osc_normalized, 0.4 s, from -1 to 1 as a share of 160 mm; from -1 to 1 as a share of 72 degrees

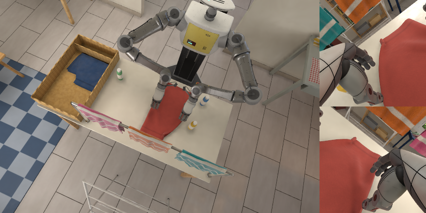R 597 -93 903, 3 0 -100, 100 1 3, 69, tips 12 8 134, 25 93 135, 6 94 136, -11 94 131. L 597 108 902, 5 0 -100, -100 0 -5, 69, tips 12 -8 134, 25 -93 135, 6 -94 135, -11 -94 132. Base. Camera 1119 -2 2218, -35 -5 -93, -39 91 10

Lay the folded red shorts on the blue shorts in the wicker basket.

[0.000, -0.002, -0.031, 0.000, 0.000, 0.000, -0.34, 0.000, 0.000, 0.000, 0.000, 0.000, 0.000, 0.000, 0.000, 0.000, 0.000, 0.000, 0.000, 0.001, -0.002, -0.030, 0.000, 0.000, 0.000, -0.34, 0.000, 0.000, 0.000, 0.000, 0.000, 0.000, 0.000, 0.000, 0.000, 0.000, 0.000, 0.000, 0.000, 0.000, 0.000]
